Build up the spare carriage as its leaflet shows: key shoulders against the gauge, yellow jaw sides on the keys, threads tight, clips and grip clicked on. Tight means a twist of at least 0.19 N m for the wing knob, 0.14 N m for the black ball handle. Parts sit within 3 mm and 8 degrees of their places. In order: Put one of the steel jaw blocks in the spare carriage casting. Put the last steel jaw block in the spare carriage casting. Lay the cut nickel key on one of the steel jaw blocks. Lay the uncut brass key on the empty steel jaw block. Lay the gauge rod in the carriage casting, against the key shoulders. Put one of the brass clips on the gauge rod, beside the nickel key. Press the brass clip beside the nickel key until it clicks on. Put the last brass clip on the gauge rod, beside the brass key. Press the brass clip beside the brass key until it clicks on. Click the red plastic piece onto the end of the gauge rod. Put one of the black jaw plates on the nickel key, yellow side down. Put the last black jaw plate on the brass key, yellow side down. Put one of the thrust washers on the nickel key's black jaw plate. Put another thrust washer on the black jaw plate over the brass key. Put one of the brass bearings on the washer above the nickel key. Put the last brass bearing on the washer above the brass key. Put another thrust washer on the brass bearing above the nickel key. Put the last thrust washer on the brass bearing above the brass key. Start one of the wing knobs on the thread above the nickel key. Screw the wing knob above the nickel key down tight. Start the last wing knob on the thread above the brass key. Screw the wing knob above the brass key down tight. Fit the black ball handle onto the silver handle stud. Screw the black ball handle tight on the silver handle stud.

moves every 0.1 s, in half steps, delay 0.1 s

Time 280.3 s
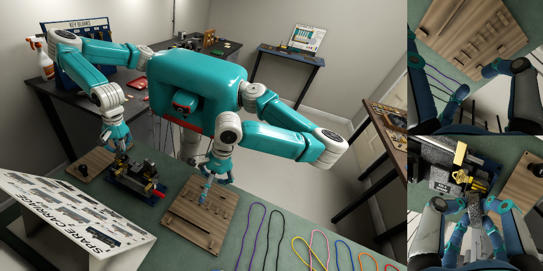C540 R440622373500600500443500582028t500480622i515500623m500522623r486500623e389554422 L526618345500600500410500543027t500520611i595500610m500480611r404500609e598574348

R501496504500612500500t500510495i483500491m500484493r517500490
R501496504500612502500t500512494i482500490m500482492r519500489
R501496504500614500500t500514493i479500488m500480490r521500487
R501496504500614500500t500515492i477500487m500478489r523500485
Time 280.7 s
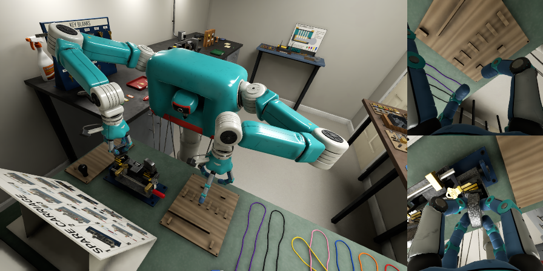C540 R440622373500600500524500597028t500480622i515500623m500521622r486500623e390550423 L526618345500600500410500543027t500520611i595500610m500480611r404500609e598574348

R501496504502614500500
R501496504502614500500
R501496504500614502500e514472502
R501496506500614502500
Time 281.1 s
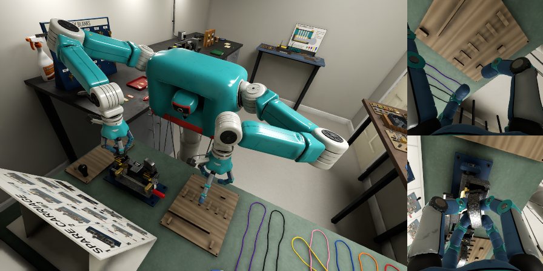C540 R440622373500600500589500546027t500481622i515500623m500521622r486500623e392546423 L526618345500600500410500543027t500520611i595500610m500480611r404500609e598574348

R501496506500606500500
R501496506500566500500
hold
hold
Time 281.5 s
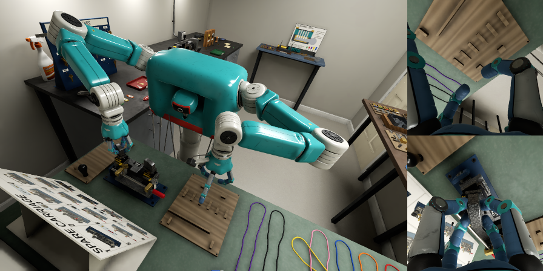C540 R440622373500600499597500477026t500481622i515500623m500521622r486500623e394542423 L526618345500600500410500543027t500520611i595500610m500480611r404500609e598574348

hold
Rt500508496i488500494m500489495r513500493
Rt500499500i499500500m500499500r501500500
Rt500498500i501500500m500501500r499500500
Rt500498500i503500500m500503500r498500500
R501498504500496500500t500497500i504500500m500503500r497500500
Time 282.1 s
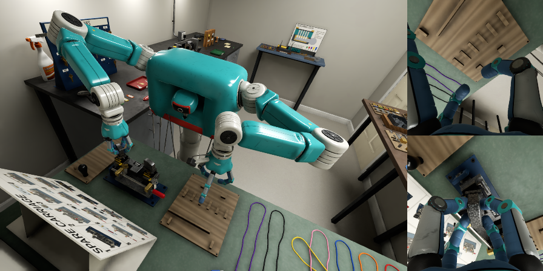C540 R440622373500600500597500475030t500479622i516500623m500522623r484500623e394542423 L526618345500600500410500543027t500520611i595500610m500480611r404500609e598574348

R503498504500488500500t500492500i512500500m500508500r488500499
R503496504500450500500t500489500i515500499m500510500r484500499
R502496502500410500500i511500500m500506500
R500498500500390500500t500498500i505500500m500502500r494500500
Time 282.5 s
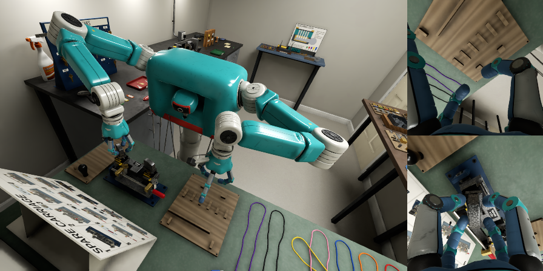C540 R440622373500600500600500492043t500472622i525500623m500528623r476500623e394543423 L526618345500600500410500543027t500520611i595500610m500480611r404500609e598574348

R500498500500388500500
R500498502500388500500
R500498502500386500500e492516499
R500496502500386500500
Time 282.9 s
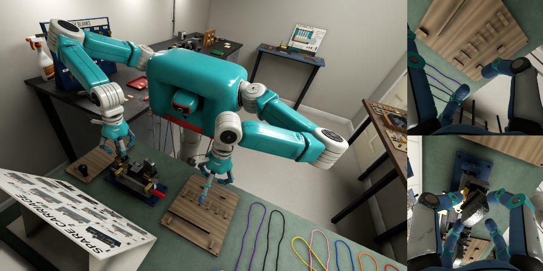C540 R440622373500600500573500568048t500469622i530500623m500531623r469500623e391548423 L526618345500600500410500543027t500520611i595500610m500480611r404500609e598574348

R500496502500386500500
R500498502500386498500
R500498502500388498500
R500498502498388500500e496512499
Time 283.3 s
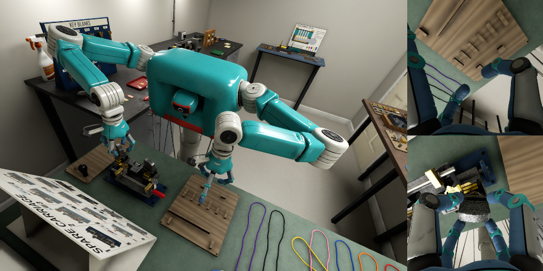C540 R440622373500600501496499600048t500470622i530500623m500531623r469500623e389552423 L526618345500600500410500543027t500520611i595500610m500480611r404500609e598574348

R502498502498386500500
R502496502500386500500
R500498502500386500500
R500498500500386500500
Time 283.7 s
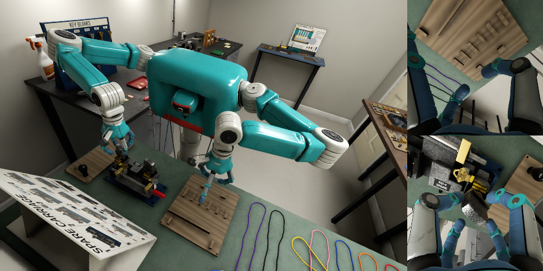C540 R440622373500600500429500571048t500470623i530500623m500531623r469500623e388555422 L527618345500600500410500543027t500520611i595500610m500480611r404500609e598574348

R500498502500386500500e496510501
R502496502500388500500
R500496502500388500500
R500498502500386498500
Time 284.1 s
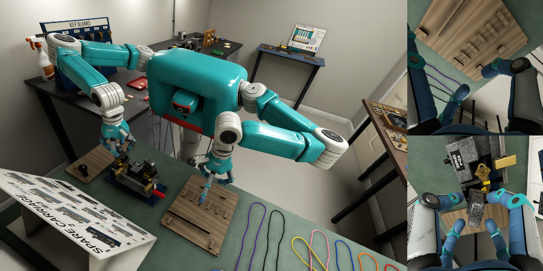C540 R440622373500600500401500483048t500470623i530500623m500531623r469500623e388558422 L526618345500600500410500543027t500520611i595500610m500480611r404500609e598574348

R500498502500386498500
R500498502500386500500e498506500
R502498502500394500500
R502496502500434500500
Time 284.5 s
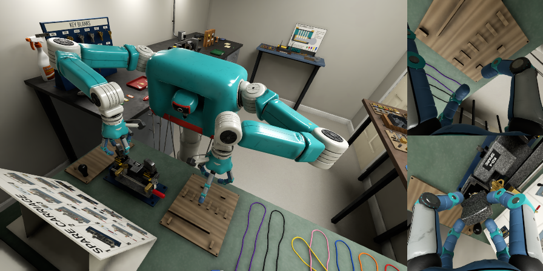C540 R440622373500600500448500414048t500470623i530500623m500531623r469500623e387561422 L526618345500600500410500543027t500520611i595500610m500480611r404500609e598574348

R500498502500476500500
R500498502
hold
Rt500503500i496500500m500496500r503500500
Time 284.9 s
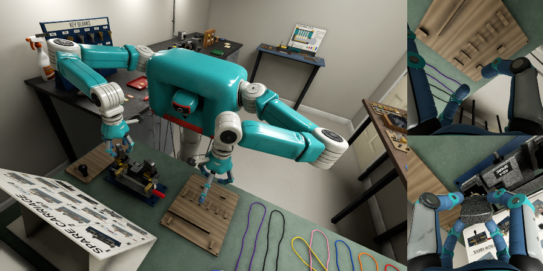C540 R440622373500600500476500403048t500470623i530500623m500531623r469500623e387561422 L526618345500600500410500543027t500520611i595500610m500480611r404500609e598574348

Ri495500500r504500500
R500496502500502500500t500503500m500496500
Rt500503500i495500500m500496500r504500500
Rt500503500i495500500m500496500r504500500
R500498500498502500500t500503500i495500500m500496500r504500500
